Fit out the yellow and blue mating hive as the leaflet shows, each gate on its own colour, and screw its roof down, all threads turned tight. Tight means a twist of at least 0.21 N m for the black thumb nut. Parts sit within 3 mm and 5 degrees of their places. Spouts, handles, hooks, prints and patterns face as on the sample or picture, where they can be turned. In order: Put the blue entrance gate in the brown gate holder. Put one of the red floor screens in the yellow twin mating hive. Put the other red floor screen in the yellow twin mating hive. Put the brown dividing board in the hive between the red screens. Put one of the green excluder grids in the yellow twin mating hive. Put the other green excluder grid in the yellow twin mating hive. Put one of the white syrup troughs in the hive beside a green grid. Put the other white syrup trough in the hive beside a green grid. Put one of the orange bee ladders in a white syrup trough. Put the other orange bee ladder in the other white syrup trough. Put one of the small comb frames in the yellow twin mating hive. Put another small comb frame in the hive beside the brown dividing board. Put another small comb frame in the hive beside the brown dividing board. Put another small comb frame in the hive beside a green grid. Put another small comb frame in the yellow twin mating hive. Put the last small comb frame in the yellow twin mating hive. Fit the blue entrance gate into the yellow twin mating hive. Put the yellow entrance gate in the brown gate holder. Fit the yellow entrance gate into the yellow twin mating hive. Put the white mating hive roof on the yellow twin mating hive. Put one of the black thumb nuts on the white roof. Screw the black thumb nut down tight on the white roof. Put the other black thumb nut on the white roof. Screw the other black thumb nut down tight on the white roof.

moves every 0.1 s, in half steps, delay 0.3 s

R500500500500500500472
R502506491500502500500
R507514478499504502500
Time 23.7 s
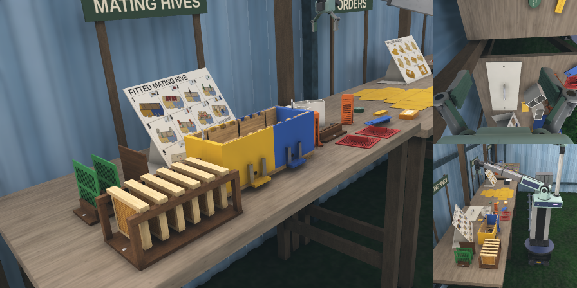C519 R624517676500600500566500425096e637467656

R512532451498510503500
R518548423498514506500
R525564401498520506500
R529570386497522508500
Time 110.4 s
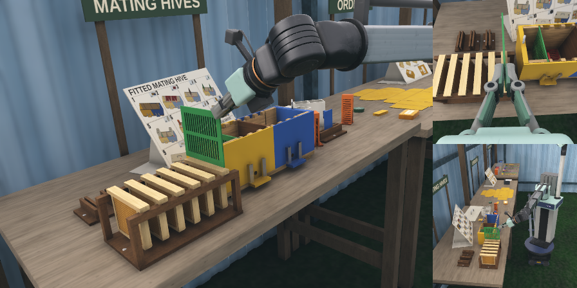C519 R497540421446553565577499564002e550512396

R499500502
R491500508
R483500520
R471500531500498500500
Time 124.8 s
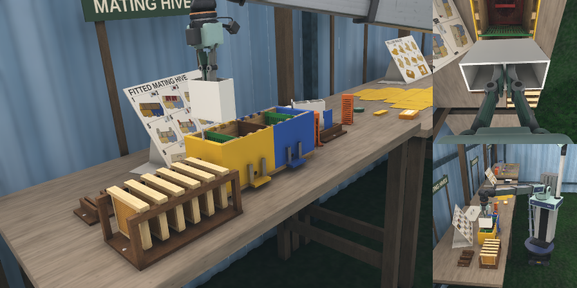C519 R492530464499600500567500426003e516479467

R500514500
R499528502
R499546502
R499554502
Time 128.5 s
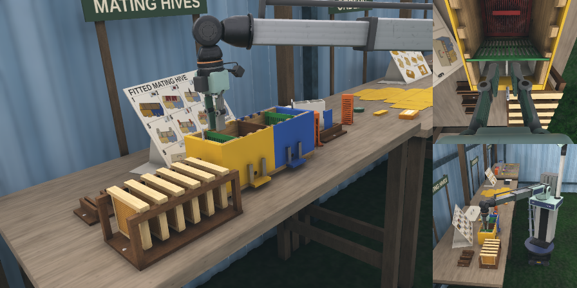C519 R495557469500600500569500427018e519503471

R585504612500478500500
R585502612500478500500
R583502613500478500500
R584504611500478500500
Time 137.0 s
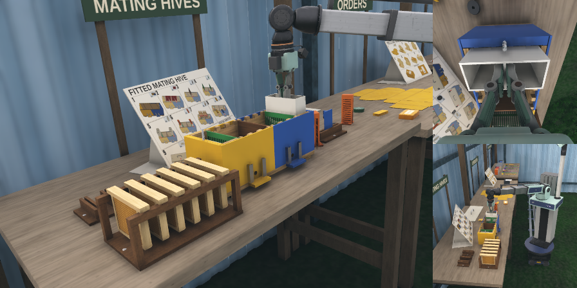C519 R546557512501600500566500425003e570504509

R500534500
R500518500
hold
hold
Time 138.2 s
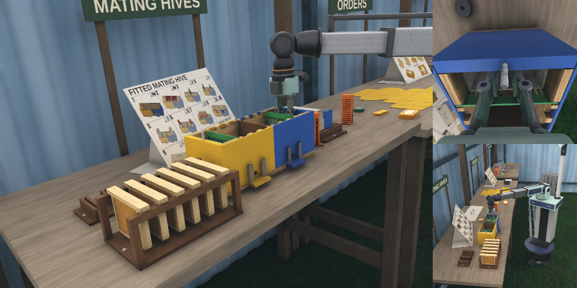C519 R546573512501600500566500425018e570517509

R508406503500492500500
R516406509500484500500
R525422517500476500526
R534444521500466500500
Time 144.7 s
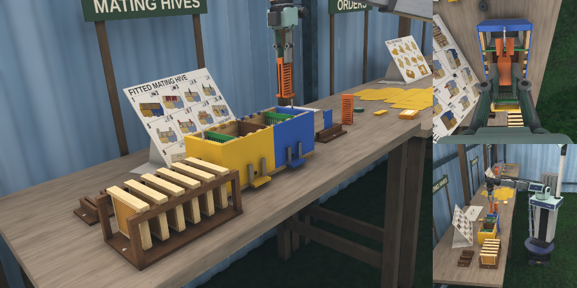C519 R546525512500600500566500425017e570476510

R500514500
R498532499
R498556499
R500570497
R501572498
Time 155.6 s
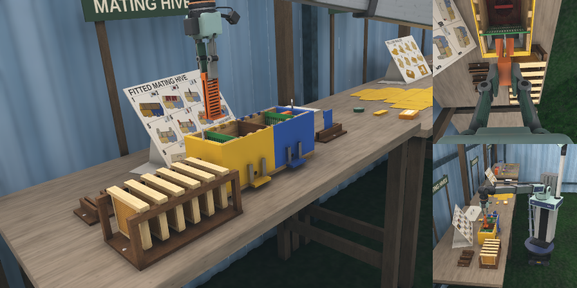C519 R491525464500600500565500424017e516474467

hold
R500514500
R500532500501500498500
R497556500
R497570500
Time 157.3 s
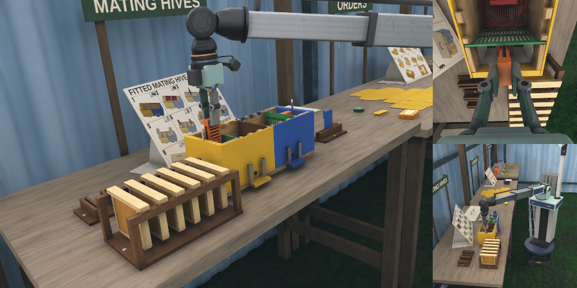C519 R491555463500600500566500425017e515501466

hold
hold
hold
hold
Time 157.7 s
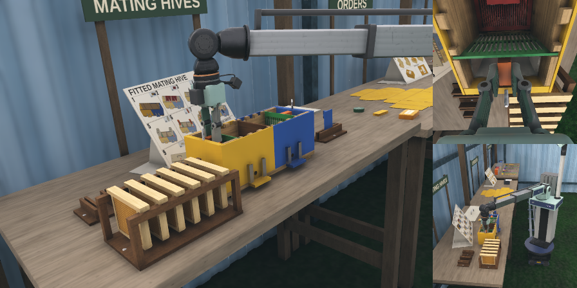C519 R491565463500600500566500425017e515510466

R500500500500500500513
hold
hold
hold
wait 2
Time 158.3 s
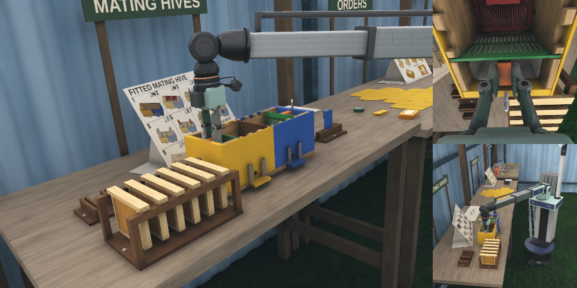C519 R491566463500600500566500425022e515511466

R500492500
R500476500
R501450498500496500500
R499424494500488500500
R497418488500478500497
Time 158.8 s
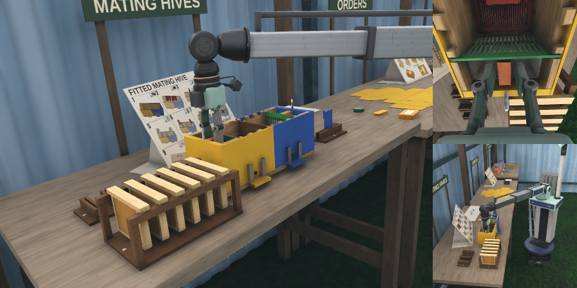C519 R490566463500600500566500425030e515511466

R495432481500468500500
R493458472500456500500
R492480464500444500500
R491492458500432500500
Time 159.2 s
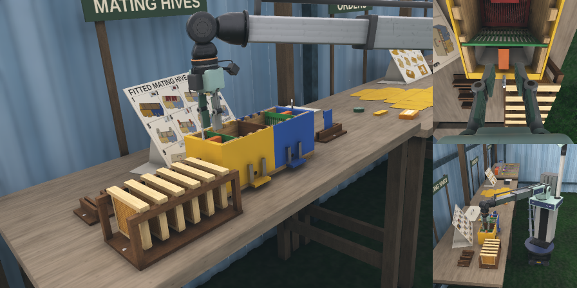C519 R490554462500600500571500430030e515502465

R491498456500426500500
R488502456500426500500
R488506456500428500500
R488512456500428500500
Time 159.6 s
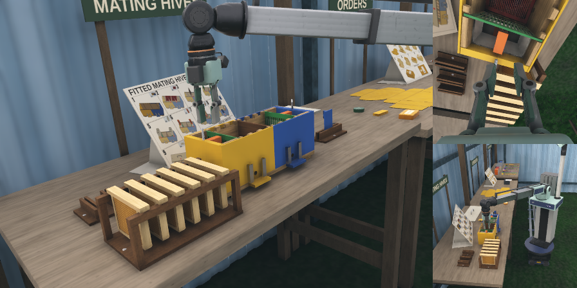C519 R489550455500600500592500462027e513497459

R489520454500426500500
R489524454500424500500
R489528454500422500500
R489530454500422500500
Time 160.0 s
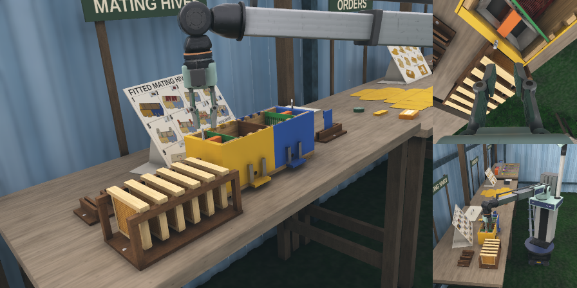C519 R487552448500600500600500503027e511498452

R489536454500424500500
R490538460500434500500
R493538470500450500500
R496528482500468500500
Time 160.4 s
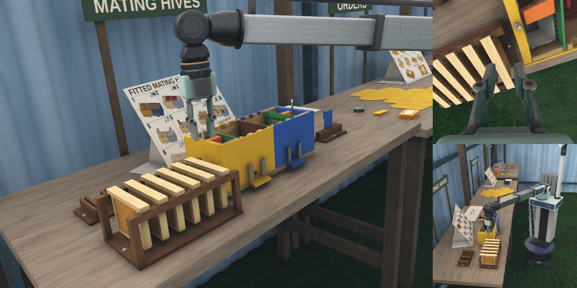C519 R485556441500600500591500541027e510501447

R497516490500482500500
hold
hold
R500502500
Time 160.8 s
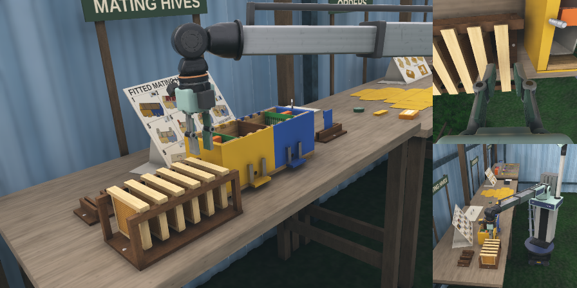C519 R484562436500600501576500565027e509507442

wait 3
R502508497
R506516495
R509530492
R509536492498502499500
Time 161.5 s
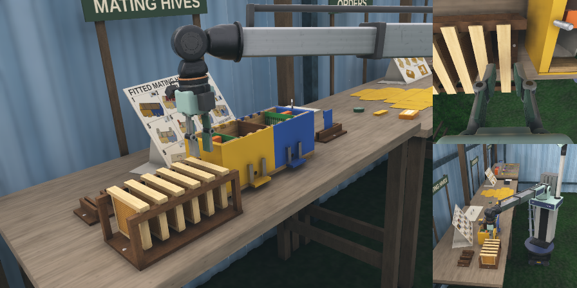C519 R484562436500600500575500567027e509508441

R505534494
R502524497
R501514498
hold
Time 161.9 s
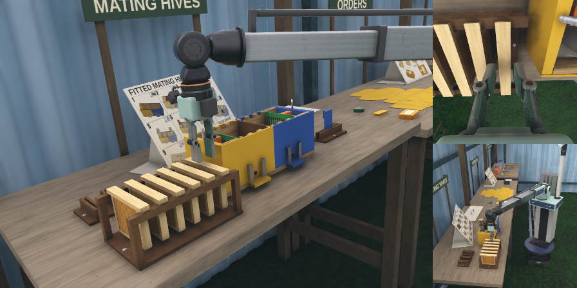C519 R485566435500600500575500566027e510511440

hold
R500500500500500500473
hold
hold
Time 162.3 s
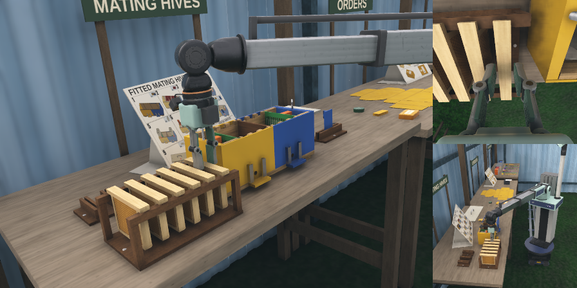C519 R486570435500600500575500566027e510514440

hold
hold
hold
R502486501
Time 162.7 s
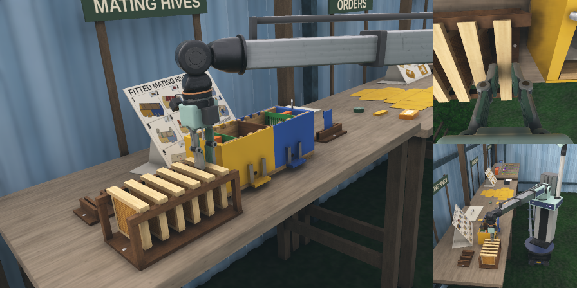C519 R486570435500600500575500566019e510514440

R503468502
R508438506
R511410508
R514386511
R515372514
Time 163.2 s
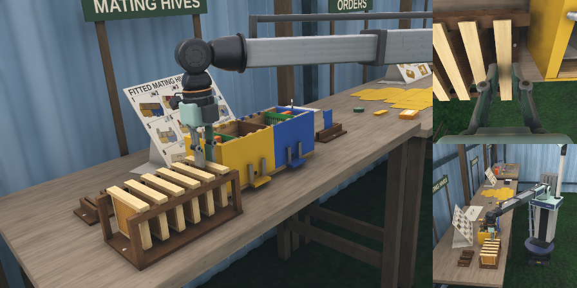C519 R486568435500600500575500566019e510513440

R517368520
R520370530
R528386546
R536406562
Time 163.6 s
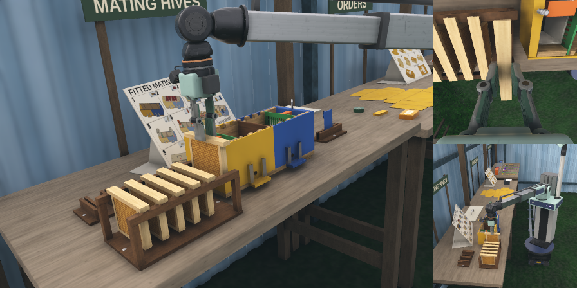C519 R488548437500600500575500566019e513492443

R550442580
R563474593
R574500601
R580510606
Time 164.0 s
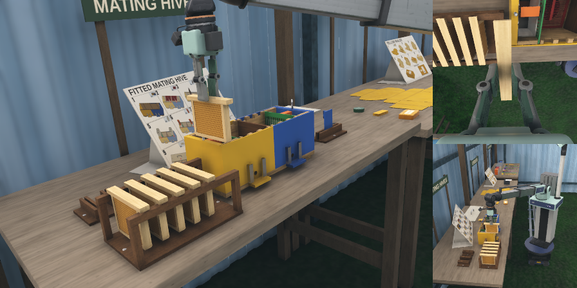C519 R492531443500600500575500566019e516480448

R583514608
R582516610
R583516608
R582516610
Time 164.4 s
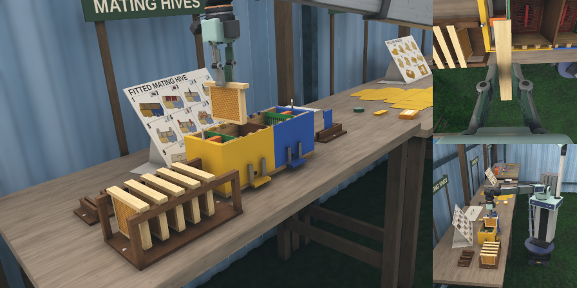C519 R503529459500600500575500566019e527478463

R583516608
R583516608
R582516607
R577514601
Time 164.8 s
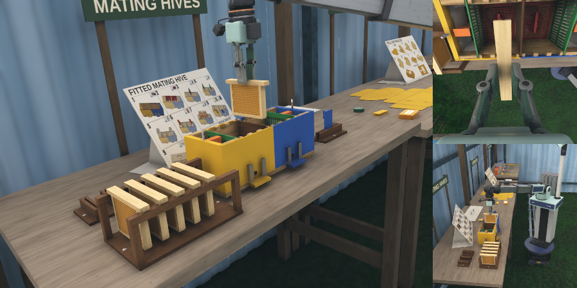C519 R517531477500600499575500566019e541480479

R563510583
R545508559
R526504532
hold
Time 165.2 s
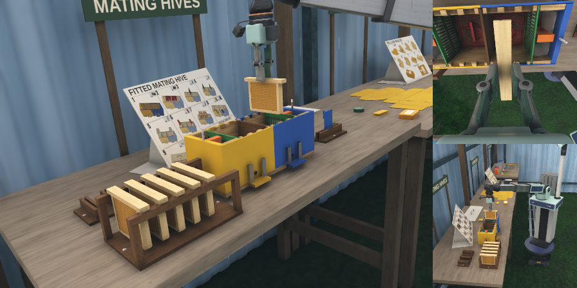C519 R531534495500600499575500566019e555483495

hold
hold
hold
R500512500
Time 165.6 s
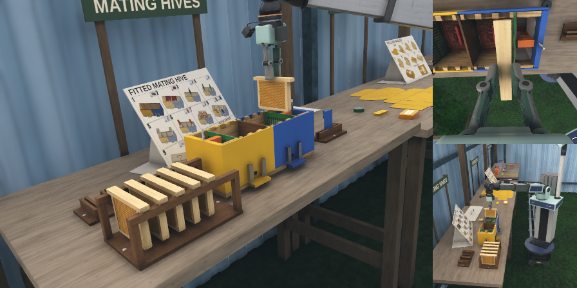C519 R537535503500600500575500566019e561484502

R500528500
R500556500
R500578500
R501592498
R500598500
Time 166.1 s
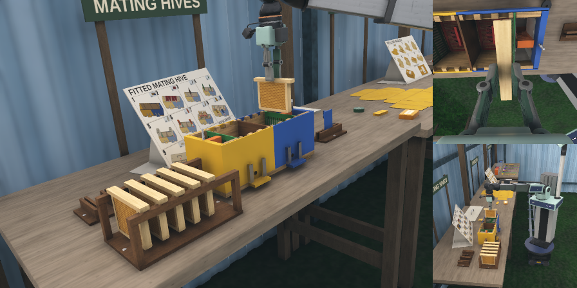C519 R537536503500600500575500566019e561485502

R500586500
R500570500
R500548500
R500534500
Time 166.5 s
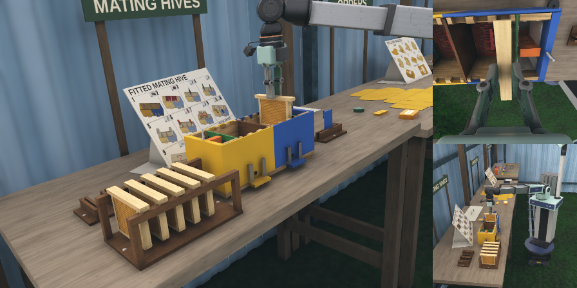C519 R537552503501600500575500566019e561501502

R500522500
R500518500
hold
R500506500
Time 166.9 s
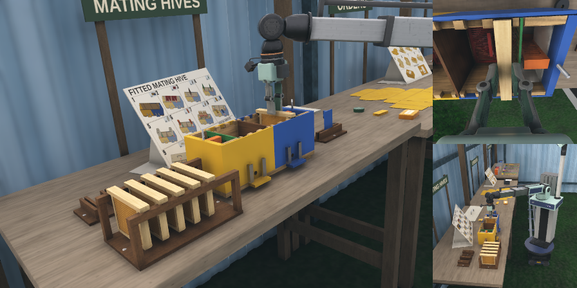C519 R536560503500600500575500566019e561507502

hold
hold
R500500500500500500510
R500500500500500500504
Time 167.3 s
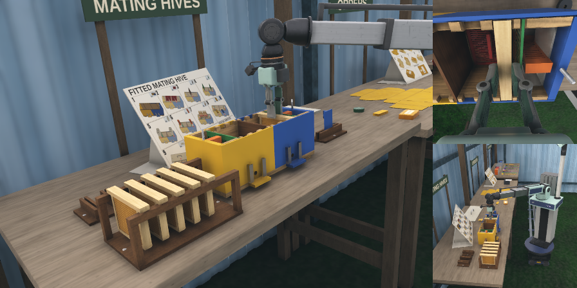C519 R536563503500600500575500566019e561509502

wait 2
R502498501
R502486501
R500470497
R491458486502500501500
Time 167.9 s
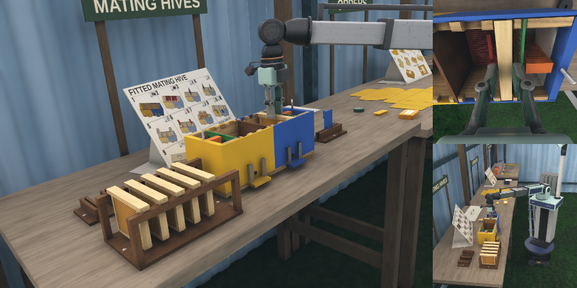C519 R536563503500600500575500566023e561509502

R479456469502500501505
R461468443503500502500
R445484420505500504500
R432498401505500506500
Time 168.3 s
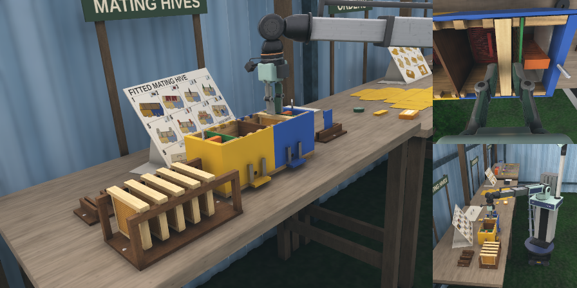C519 R536559503500600500575500566023e561505501

R425504393507500508500
R423504389507500508500
R422504388508500506500
R422504388508500506500
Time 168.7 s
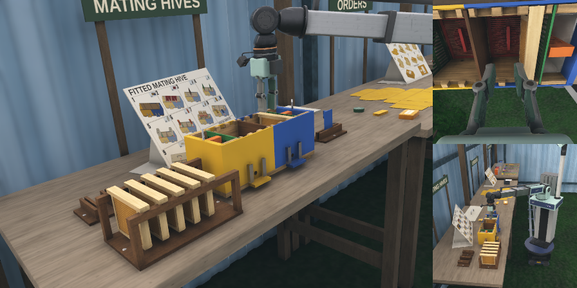C519 R528555491498600502575500566028e554502490

R422504388507500508500
R423504386505500506500
R425506388505500506500
R422506388506500505500
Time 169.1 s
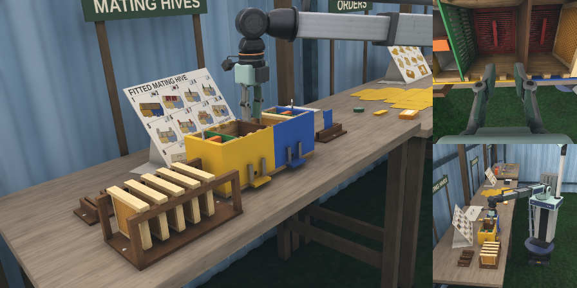C519 R514556470494600507575500566028e541503467

R422506388508498506500
R423508389508500506500
R425512390507500508500
R425520393505500506500
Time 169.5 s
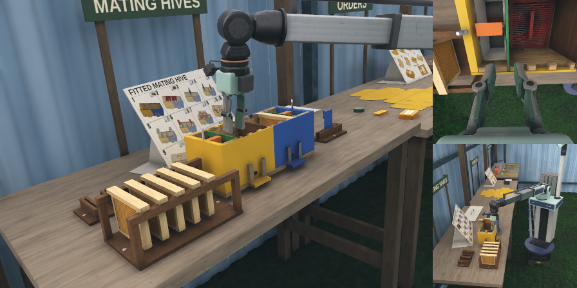C519 R503557454491599510575500566028e532503453

R431526400505500506500
R445526420
R461520443504500505500
R479512469
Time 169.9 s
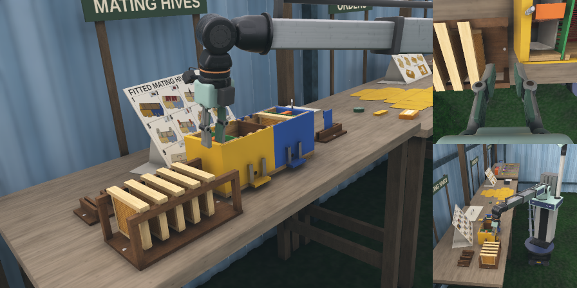C519 R490559435488598515575500566028e521505434

hold
R498502496500500500500
hold
hold
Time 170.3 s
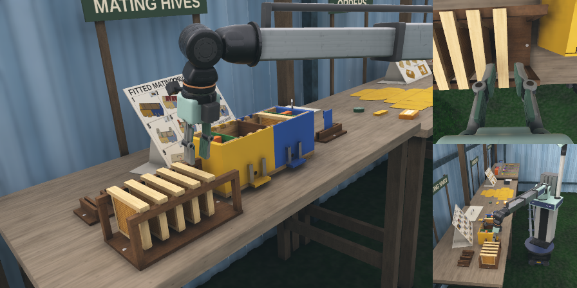C519 R482562424485597517575500566028e514509422

hold
R498516503
R495530506
R494540508
R494536508
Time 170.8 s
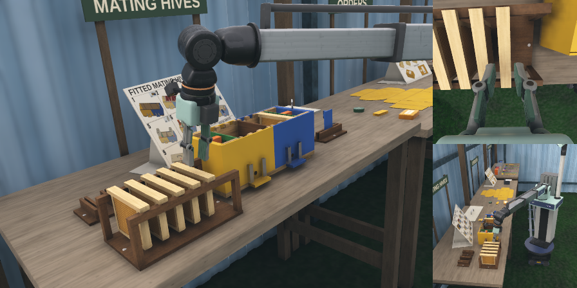C519 R482562423485597517575500566028e514509421

R496524505
hold
hold
R500500500500500500472
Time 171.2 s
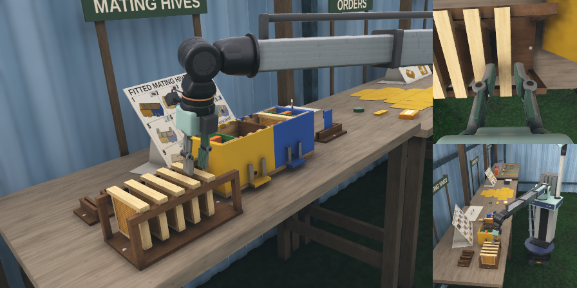C519 R481568425485597517575500566028e513514422

R500500500
hold
hold
hold
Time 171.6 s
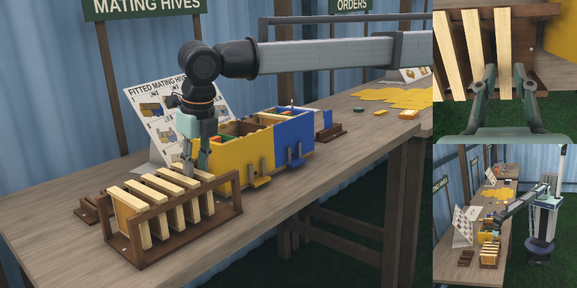C519 R481569425485597517575500566025e513515423

hold
R502486501
R506470505
R515442514
R524420521
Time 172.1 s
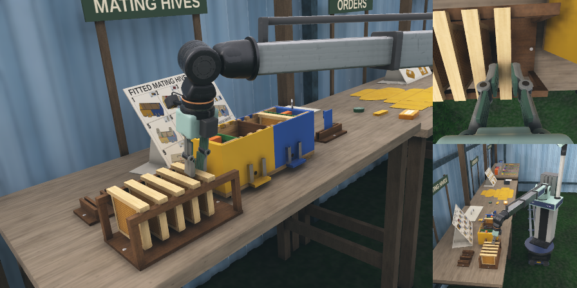C519 R481569425485597517575500566019e513515423

R533398530
R539386535
R541378539
R543380543
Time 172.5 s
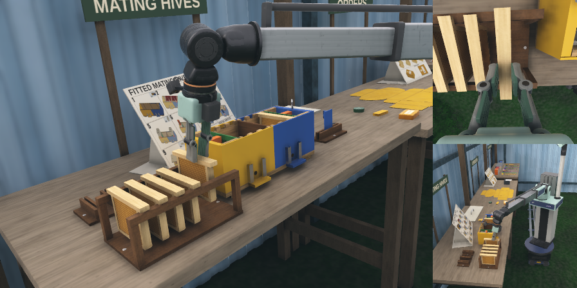C519 R483560427485597517575500566019e515508424

R541386551
R543400563
R546426578
R552454587
